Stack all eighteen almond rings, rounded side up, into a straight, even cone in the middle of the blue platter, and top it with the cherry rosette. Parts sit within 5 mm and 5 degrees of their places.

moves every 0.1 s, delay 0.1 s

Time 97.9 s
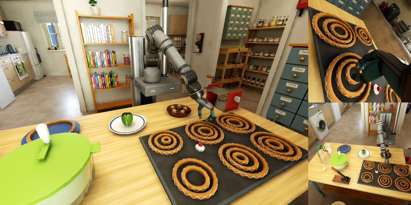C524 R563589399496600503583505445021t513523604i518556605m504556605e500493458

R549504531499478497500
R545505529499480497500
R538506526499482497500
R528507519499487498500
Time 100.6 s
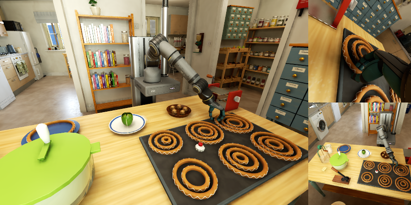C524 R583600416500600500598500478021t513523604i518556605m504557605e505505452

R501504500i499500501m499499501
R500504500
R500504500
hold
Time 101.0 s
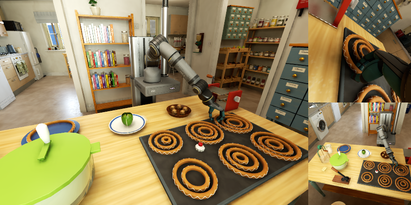C524 R584602416500600500598500478021t513523604i518557605m503557605e506506451

hold
Rt500503500i500496500m501499500
Rt500505500i500494500
hold
R498503500t500503499i500496499m500498499
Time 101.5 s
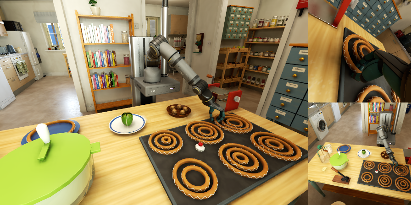C524 R584602416500600500598500478017t513525605i517555606m504555606e506506451

R498503500t501510497i500490497m500494498
Rt501516494i500486495m500492497
Rt501517494i500485495m500492498
hold
Ri499487495m500494498
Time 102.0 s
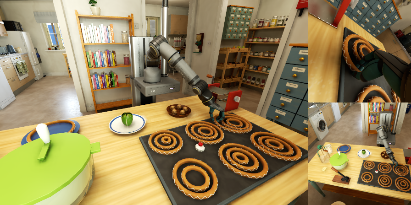C524 R584602416500600500598500478009t513530604i518551605m504552605e506507451

Rt501517493i499488495
Rt501516494i499489496m500495498
hold
R499501500
R499497500t501514495
R499492500i499490496
R500487500
R503485499t501513495
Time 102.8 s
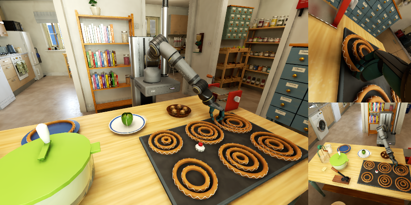C524 R584601416500600500598500478009t513529604i518550605m503552605e506506451

R511489497
R520493495
R524498495t501514495
R522500495
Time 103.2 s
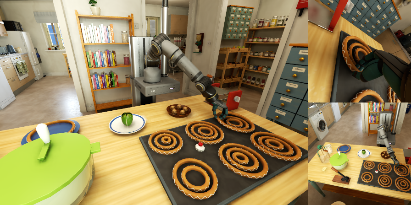C524 R587597415500600500598500478009t513529604i518550605m503552605e508504452

R514503496t501515494i499489496
R506504498t501512496i499492497m500496498
R502503499t500504499i500497499m500498499
Rt500499500i501500500m500501500
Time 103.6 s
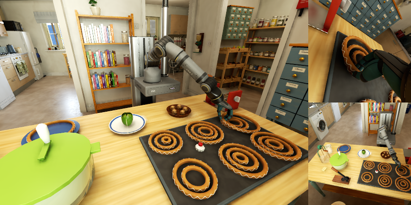C524 R594598414500600500598500478009t513530604i517551605m503552605e513507452

Rt500498500i501501500m500501500
R499500500t500498500i500502500m500502500
Rm500502500
hold
Ri500501500
R500500500t500499500i500501500
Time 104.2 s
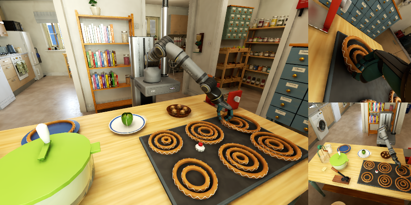C524 R594599414500600500598500478015t513527604i518553605m503555605e513508452

R500501500t500498501i500501500
R500502500t500501501i500497500m500497500
Rt500503501i500495500m500495500
Rt500505500i500495500m500495500
Ri500494500m500495500
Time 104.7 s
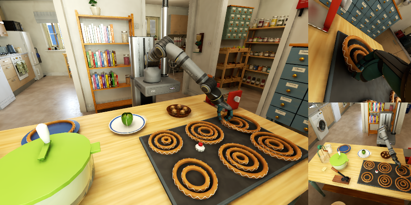C524 R594599414500600500598500478012t513527605i518551606m503552606e513508452

Rt500505498i500497499m500499499
Rt501513496i499493497m500497498
Rt502520492i499489495m501495497
Rt502521492i499488495m501494497
Ri500487495m501493497
Rm500493497
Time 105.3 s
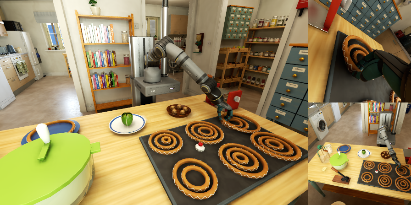C524 R594599414500600500598500478009t513529604i517550605m504551605e513508452

hold
R499499500
hold
hold
R499496500500499499500
